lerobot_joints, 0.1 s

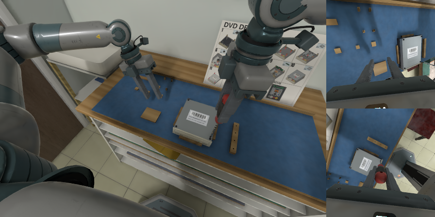R joints 115 21 -90 123 -65 85 -6, 412 -23 201, -1 0 -100, -96 -29 1, 32. L joints 93 63 -91 120 -75 71 54, 506 238 79, -1 -40 -92, -2 -92 40, 50. Torso joints 588. Camera 126 31 509, 59 25 -77, 39 -92 0
{"right_j1.pos": 115.0, "right_j2.pos": 20.6, "right_j3.pos": -90.2, "right_j4.pos": 122.6, "right_j5.pos": -65.2, "right_j6.pos": 84.8, "right_j7.pos": -6.0, "right_grip.pos": 25, "left_j1.pos": 93.0, "left_j2.pos": 62.8, "left_j3.pos": -91.4, "left_j4.pos": 120.1, "left_j5.pos": -74.7, "left_j6.pos": 70.9, "left_j7.pos": 53.6, "left_grip.pos": 39, "t1.pos": 588.3}

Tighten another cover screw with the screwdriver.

{"right_j1.pos": 110.1, "right_j2.pos": 20.4, "right_j3.pos": -84.5, "right_j4.pos": 123.1, "right_j5.pos": -67.2, "right_j6.pos": 90.4, "right_j7.pos": -42.2, "right_grip.pos": 18, "left_j1.pos": 93.0, "left_j2.pos": 62.8, "left_j3.pos": -91.5, "left_j4.pos": 120.1, "left_j5.pos": -74.7, "left_j6.pos": 70.9, "left_j7.pos": 53.5, "left_grip.pos": 39, "t1.pos": 588.8}
